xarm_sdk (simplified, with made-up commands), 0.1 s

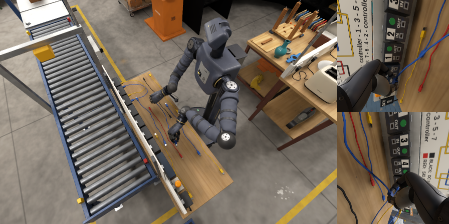R 494 -71 114, 30 -59 -75, 89 45 0, 4, tips 15 33 124, 16 60 126, 7 45 64, -10 43 57, -22 41 52. L 463 325 147, 7 66 -75, -99 10 0, 4, tips 15 -34 124, 15 -61 126, 7 -45 64, -10 -42 57, -22 -41 52. Base. Camera 630 674 1227, -17 -46 -87, -93 37 -2
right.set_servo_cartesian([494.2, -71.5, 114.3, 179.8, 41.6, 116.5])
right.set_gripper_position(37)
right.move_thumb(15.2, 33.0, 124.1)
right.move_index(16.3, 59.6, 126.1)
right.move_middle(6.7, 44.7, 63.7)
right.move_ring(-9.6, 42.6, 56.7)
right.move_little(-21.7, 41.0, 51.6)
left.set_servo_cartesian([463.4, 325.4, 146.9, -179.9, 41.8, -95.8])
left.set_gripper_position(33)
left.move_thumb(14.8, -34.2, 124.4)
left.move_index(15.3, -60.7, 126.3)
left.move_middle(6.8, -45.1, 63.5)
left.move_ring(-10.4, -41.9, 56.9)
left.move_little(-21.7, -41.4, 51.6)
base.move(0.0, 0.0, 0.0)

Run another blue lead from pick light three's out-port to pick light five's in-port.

right.set_servo_cartesian([501.5, -79.6, 131.3, 179.4, 41.5, 124.4])
right.set_gripper_position(0)
right.move_thumb(16.2, 41.1, 121.9)
right.move_index(17.2, 51.6, 123.8)
right.move_middle(6.7, 44.8, 63.5)
right.move_ring(-9.7, 42.0, 56.8)
right.move_little(-21.3, 41.0, 51.8)
left.set_servo_cartesian([478.9, 282.5, 172.8, -179.6, 41.3, -104.0])
left.set_gripper_position(0)
left.move_thumb(15.7, -41.7, 122.2)
left.move_index(16.4, -51.7, 123.8)
left.move_middle(6.7, -45.2, 63.6)
left.move_ring(-10.1, -41.7, 57.0)
left.move_little(-21.1, -40.6, 51.4)
base.move(0.1, 0.0, 0.0)
